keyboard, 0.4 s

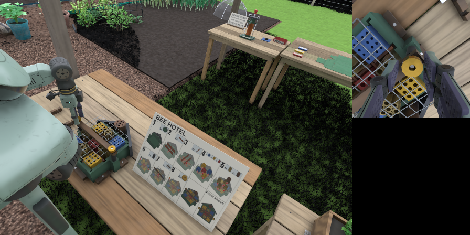R -384 657 654, 0 100 0, -20 0 98, 37. Base. Camera 821, 7 68 73, 99 -10 0

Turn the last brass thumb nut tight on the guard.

> q1 x15
